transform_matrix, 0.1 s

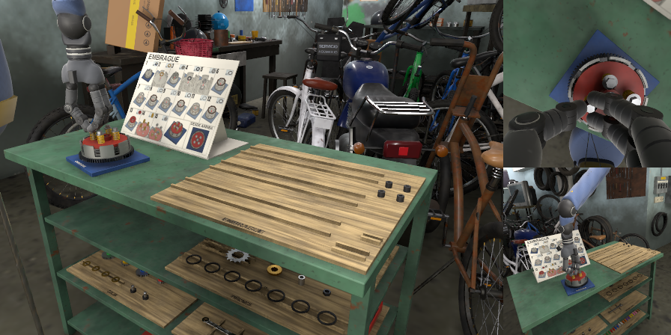R 736 187 109, 1 1 -100, 6 -100 0, 0, tips 0 -11 176, 15 9 177, -15 10 177. Base. Camera -170 -511 403, 90 24 -37, 25 -97 0
matrix: 0.998 0.059 0.007 0.736 0.059 -0.998 0.005 0.187 0.007 -0.005 -1.000 0.109; gripper: 0.000; thumb: 0.000 -0.011 0.176; index: 0.015 0.009 0.177; middle: -0.015 0.010 0.177
base: 0.000 0.000 0.000

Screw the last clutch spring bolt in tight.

matrix: 0.910 -0.414 0.007 0.737 -0.414 -0.910 0.001 0.186 0.006 -0.004 -1.000 0.106; thumb: 0.000 -0.006 0.176; index: 0.015 0.005 0.175; middle: -0.015 0.003 0.178
